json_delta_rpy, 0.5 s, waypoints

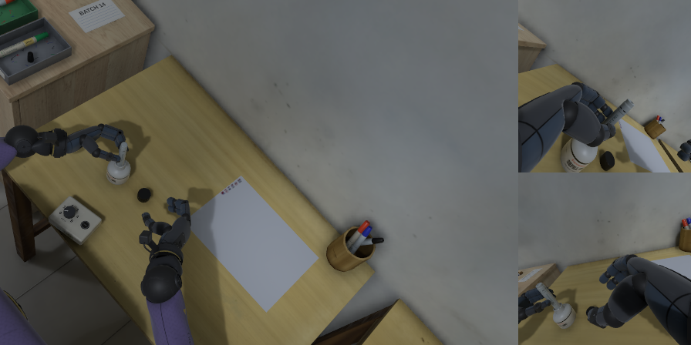R 603 1 149, 17 81 -56, 98 -21 0, 45, tips 16 10 106, 26 70 106, 7 70 106. L 638 177 105, 32 -94 -13, -95 -32 1, 11, tips 17 -28 105, 26 -55 106, 7 -55 106. Camera 176 -228 1231, 53 13 -84, 67 -68 32

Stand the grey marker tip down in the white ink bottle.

{"right": {"position": {"x": -0.6, "y": 0.2, "z": -0.1}, "thumb": {"thumb_x": 0.1, "thumb_y": -0.3, "thumb_z": 0.0}, "index": {"index_x": 0.0, "index_y": -0.8, "index_z": 0.0}, "middle": {"middle_x": 0.0, "middle_y": 0.4, "middle_z": 0.0}}, "left": {"position": {"x": 0.1, "y": 0.0, "z": 0.3}, "rotation": {"roll": -0.4, "pitch": 0.3, "yaw": 0.5}, "grip": 0.27, "thumb": {"thumb_x": -0.1, "thumb_y": 6.9, "thumb_z": 0.0}, "index": {"index_x": 0.0, "index_y": -5.4, "index_z": 0.0}, "middle": {"middle_x": 0.0, "middle_y": -5.4, "middle_z": 0.0}}}
